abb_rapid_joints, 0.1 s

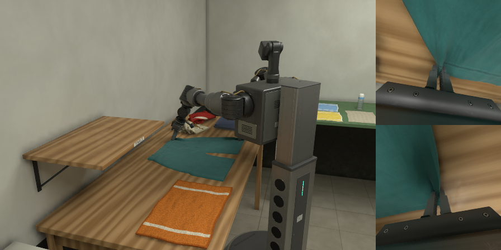R joints 97 24 -120 120 -64 -8 -31, 425 -186 14, 1 0 -100, 54 -84 1, 9. L joints 90 -4 -126 45 -62 2 -3, 717 146 17, 32 20 -93, -54 84 0, 8. Torso joints 694. Base. Camera -963 1309 765, 76 -58 -31, -61 -79 -2
T_ROB_R: MoveAbsJ [96.8,24.4,-119.7,119.6,-63.7,-7.6,-30.9], vmax, fine, tool0;
T_ROB_R: g_MoveTo 8.6;
T_ROB_L: MoveAbsJ [90.0,-3.5,-125.6,44.5,-62.1,2.4,-2.8], vmax, fine, tool0;
T_ROB_L: g_MoveTo 7.9;
Set_torso [693.8];
Set_base [0.0,0.0,0.0];

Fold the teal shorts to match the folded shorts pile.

T_ROB_R: MoveAbsJ [96.3,24.3,-119.9,118.9,-63.4,-7.6,-31.4], vmax, fine, tool0;
T_ROB_R: g_MoveTo 4.3;
T_ROB_L: MoveAbsJ [89.4,-3.7,-125.8,43.7,-61.8,2.9,-3.3], vmax, fine, tool0;
T_ROB_L: g_MoveTo 7.7;
Set_torso [692.8];
